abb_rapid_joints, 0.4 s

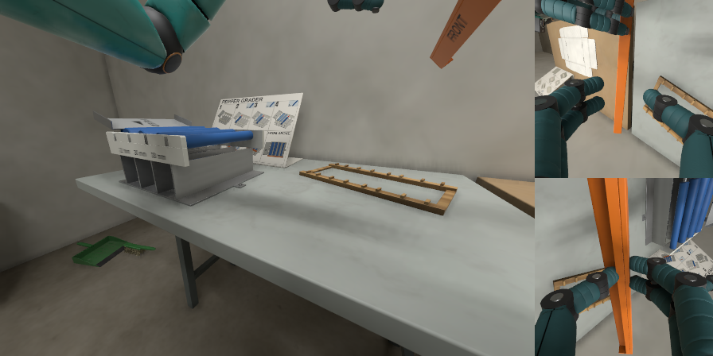R joints 101 54 -28 128 92 -85 10, 413 7 1031, 21 64 -74, 0 75 66, 8, tips 0 -13 145, 12 12 146, -12 12 146. L joints 101 61 -22 100 114 -92 -20, 487 82 1091, 1 -71 -71, 0 71 -71, 40, tips 0 29 146, 12 -28 147, -12 -28 147. Torso joints 352. Base. Head 34 17. Camera 169 52 918, 79 54 -30, 56 -83 0
T_ROB_R: MoveAbsJ [100.8,53.6,-27.7,128.2,91.6,-85.3,10.5], vmax, fine, tool0;
T_ROB_R: g_MoveTo 7.6;
T_ROB_R: Set_thumb [0.0,-12.8,144.9];
T_ROB_R: Set_index [11.5,12.0,145.7];
T_ROB_R: Set_middle [-11.5,11.7,145.9];
T_ROB_L: MoveAbsJ [100.5,61.4,-21.6,100.0,114.4,-92.0,-19.8], vmax, fine, tool0;
T_ROB_L: g_MoveTo 40.0;
T_ROB_L: Set_thumb [0.0,29.0,145.7];
T_ROB_L: Set_index [11.5,-28.3,147.0];
T_ROB_L: Set_middle [-11.5,-28.0,146.8];
Set_torso [352.2];
Set_base [0.0,0.0,0.0];
Set_head [34.2,17.4];

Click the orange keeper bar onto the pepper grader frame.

T_ROB_R: MoveAbsJ [101.0,53.4,-27.9,128.2,91.5,-85.4,10.6], vmax, fine, tool0;
T_ROB_R: g_MoveTo 0.0;
T_ROB_R: Set_thumb [0.0,0.4,139.5];
T_ROB_R: Set_index [11.5,1.9,141.7];
T_ROB_R: Set_middle [-11.5,-0.6,140.4];
T_ROB_L: MoveAbsJ [100.3,61.6,-21.4,100.1,114.5,-92.0,-19.8], vmax, fine, tool0;
T_ROB_L: g_MoveTo 40.1;
T_ROB_L: Set_thumb [0.0,28.5,145.5];
T_ROB_L: Set_index [11.5,-28.4,146.9];
T_ROB_L: Set_middle [-11.5,-27.2,147.0];
Set_base [6.0,-7.5,-2.3];
Set_head [34.2,17.5];
